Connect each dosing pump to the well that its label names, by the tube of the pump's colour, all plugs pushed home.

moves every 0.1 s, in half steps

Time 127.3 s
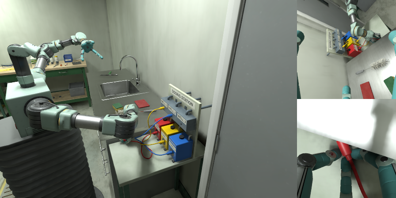C524 R461679473478598501597522512011t500482646i515508646m495502646e474603404 L402547553557538427420543459142t500582647i571459647m429459647e304545574

Rt500522488i475486483m524487479
Rt500532478i463479467m534481461
Rt500529479i467481468m531482464
Rt500522485i474485478m525486475
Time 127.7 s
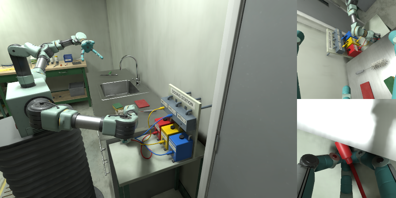C524 R461680473477597500597522512000t500490643i508504642m501499641e474604404 L402547553557538427420543459142t500582647i571459647m429459647e304545574

Rt500496504i505503505m494504506
Rt500497504i503502505m495503506
Rt500500503i502501504
Rt500505500i500500503
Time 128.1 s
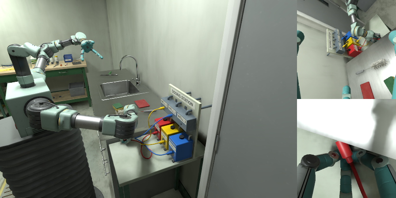C524 R461679473477597500597522512002t500486647i508505645m497500646e474603404 L402547553557538427420543459142t500582647i571459647m429459647e304545574

Rt500507499i499499502
Rt500508499i499498502
Ri498498501
Rt500506497i499499499m504500498
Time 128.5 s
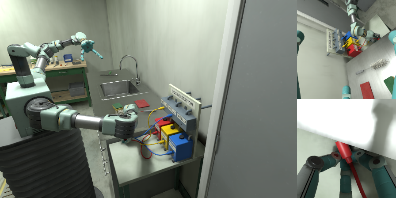C524 R461679473478597500597522512000t500489649i507505646m495501647e474603404 L402547553557538427420543459142t500582647i571459647m429459647e304545574

Rt500519488i482489487m521490485
Rt500532476i468481469m535482465
Rt500537468i462477456m540478451
Rt500536469m540478452
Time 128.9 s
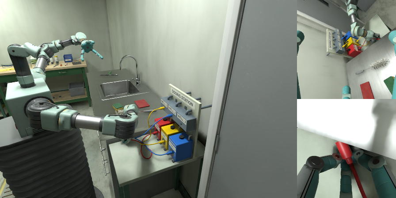C524 R461679473477597500597522512000t500492646i505503644m497500645e474603404 L402547553557538427420543459142t500582647i571459647m429459647e304545574

Rt500535470i463479458
hold
R494502492500496500500
R491500479500488500500
